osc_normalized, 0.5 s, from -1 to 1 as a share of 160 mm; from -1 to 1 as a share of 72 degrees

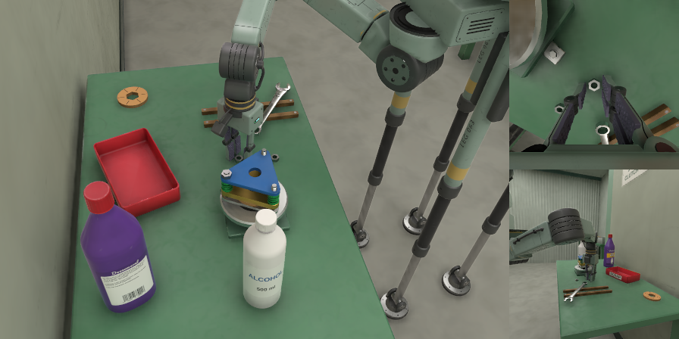R 617 6 20, 0 0 -100, 61 -80 0, 27. Base. Camera 847 765 816, -22 -64 -73, -95 31 2

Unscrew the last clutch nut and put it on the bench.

[0.027, 0.061, 0.352, 0.000, -0.002, -0.217, 0.55, 0.000, 0.000, 0.000]
